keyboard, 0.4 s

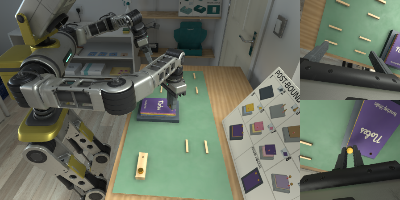R 80 531 707, -1 100 0, -48 0 88, 17. L -5 458 1009, 34 94 2, 3 1 -100, 110. Base. Camera 615, -1 58 81, 100 2 0

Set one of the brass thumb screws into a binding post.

R> d6 f2 w11 q6 x17
